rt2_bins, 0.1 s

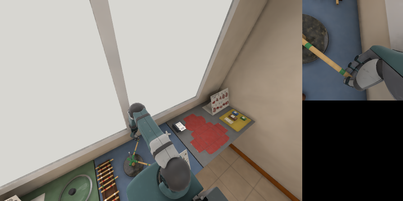R 521 11 168, -41 -43 -81, 57 57 -59, 7, tips 16 35 124, 24 57 126, 6 57 125. Base. Camera 14 133 1166, 65 -35 -67, -48 -88 0

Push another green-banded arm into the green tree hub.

0 125 131 127 128 128 128 255 128 128 128 128 128 128 128 128 128 128 128 128
